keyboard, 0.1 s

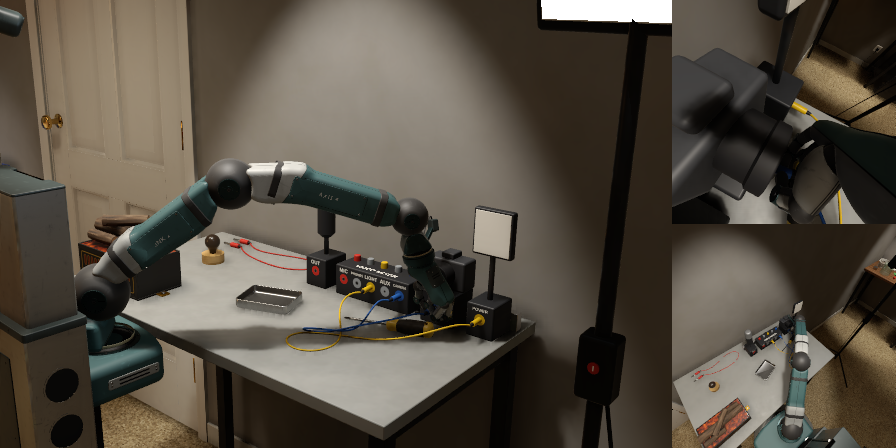R 200 636 1476, -15 86 49, 64 46 -62, 1, tips 16 34 107, 20 55 108, 7 45 63. Camera 669, 0 28 96, 100 -1 0

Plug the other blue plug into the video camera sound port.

> x1 thumb 0 2 -1 index 0 -2 -2
